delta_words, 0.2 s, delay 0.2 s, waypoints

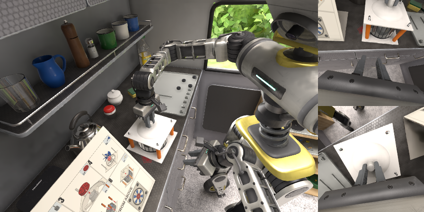R -77 505 469, 0 100 0, -54 0 -84, 20. L 72 561 329, -58 71 41, 58 0 81, 30. Base. Camera 1491, -5 66 75, 100 8 0

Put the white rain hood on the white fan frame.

R down 3 near 1 tipaway 0 open 16 L right 0 cw 1 B500500500
